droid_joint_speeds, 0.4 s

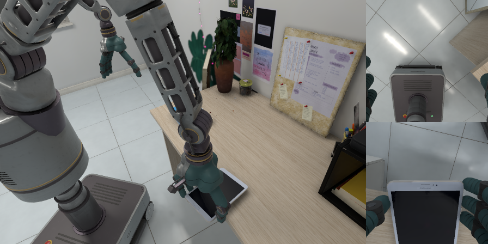R joints 95 37 2 108 0 16 -151, -4 -781 39, 0 1 -100, 54 84 1, 134, tips 0 -85 232, 37 77 234, 0 78 234, -37 78 235. L joints -31 54 -11 97 -15 39 126, 646 -90 215, 0 0 -100, 0 -100 0, 202, tips 0 120 232, 37 -117 234, 0 -117 234, -37 -117 234. Torso joints 185. Camera -424 -939 747, 73 33 -60, 31 -94 -13

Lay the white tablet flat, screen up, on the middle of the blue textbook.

[-0.33, -0.21, -0.15, 0.20, 0.11, 0.00, 0.43, 0.41, 0.000, 0.000, 0.000, 0.000, 0.000, 0.000, 0.000, 0.000, 0.000, 0.000, 0.000, 0.000, 0.00, 0.00, 0.00, -0.01, 0.00, 0.00, 0.00, 0.00, 0.000, 0.000, 0.000, 0.000, 0.000, 0.000, 0.000, 0.000, 0.000, 0.000, 0.000, 0.000, 0.000]
